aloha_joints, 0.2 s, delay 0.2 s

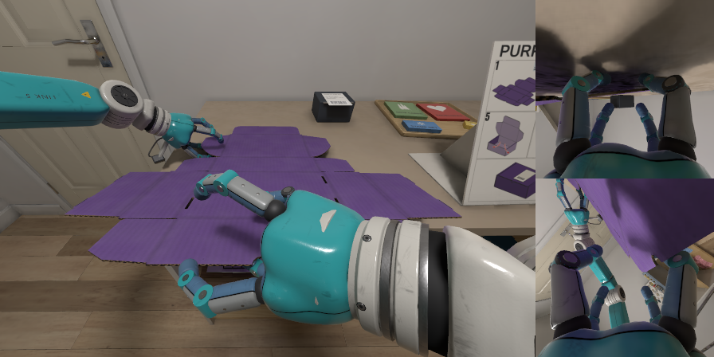R joints -24 -6 -40 133 -162 62 52, 272 40 139, 49 76 -42, -84 54 0, 79, tips 0 -46 123, 46 0 123, 0 46 123, -46 0 123. L joints 52 35 -65 57 -72 29 82, 622 155 29, 44 -62 -65, 33 79 -52, 53, tips 0 34 123, 33 0 123, 0 -33 123, -33 0 123. Torso joints 504. Base. Head 0 41. Camera 159 0 306, 75 0 -66, 0 -100 0
[0.909, 0.610, -1.132, 0.997, -1.265, 0.501, 1.435, 0.42, 0.000, 0.034, 0.123, 0.033, 0.000, 0.123, 0.000, -0.033, 0.123, -0.033, 0.000, 0.123, -0.426, -0.104, -0.704, 2.319, -2.827, 1.080, 0.901, 0.63, 0.000, -0.046, 0.123, 0.046, 0.000, 0.123, 0.000, 0.046, 0.123, -0.046, 0.000, 0.123, 0.504, 0.000, 0.000, 0.000, 0.000, 0.719]

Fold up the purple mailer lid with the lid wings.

[0.914, 0.588, -1.132, 0.971, -1.263, 0.503, 1.426, 0.43, 0.000, 0.035, 0.124, 0.036, 0.000, 0.124, 0.000, -0.033, 0.123, -0.033, 0.000, 0.123, -0.425, -0.104, -0.703, 2.319, -2.827, 1.082, 0.902, 0.63, 0.000, -0.046, 0.123, 0.046, 0.000, 0.124, 0.000, 0.047, 0.123, -0.046, 0.000, 0.123, 0.504, 0.000, 0.000, 0.000, 0.001, 0.719]
